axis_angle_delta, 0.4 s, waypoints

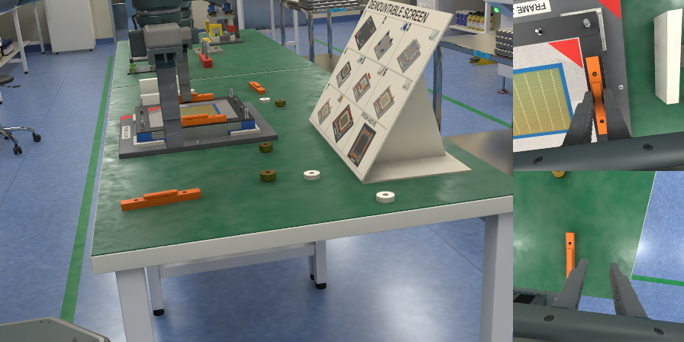R 479 -451 130, 0 0 -100, 0 -100 0, 37. L 540 161 58, 0 0 -100, 0 100 0, 17. Base. Camera 449 -1376 385, 15 93 -33, 98 -19 -7

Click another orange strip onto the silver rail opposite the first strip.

right position: 0.0 0.0 0.0
left position: 0.0 0.1 -1.5; rotation: -0.31 -0.93 -0.19 0.2; gripper: 0.0
base: 0.0 0.0 0.0
